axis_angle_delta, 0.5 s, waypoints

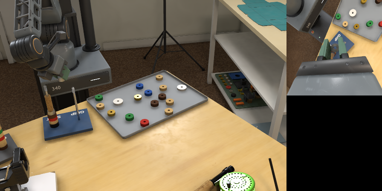R 397 -29 208, -46 46 -76, 71 71 0, 24. Base. Camera 1396 -92 729, -79 28 -55, 36 93 -4

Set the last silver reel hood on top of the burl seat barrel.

position: 1.2 -6.0 0.6; rotation: 0.01 0.07 1.00 2.1; gripper: 1.8
base: 0.0 0.0 0.0
